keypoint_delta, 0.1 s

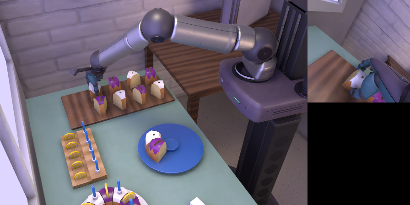R -269 887 1133, 0 100 0, -44 0 90, 56, tips 15 11 125, 24 81 125, 7 82 125, -10 40 61, -21 40 55. Base. Camera 945, 0 65 76, 100 0 0

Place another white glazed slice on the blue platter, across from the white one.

R500455500493500514506500486t500506500i500497500m499497500r500501499l500500500 B500500500
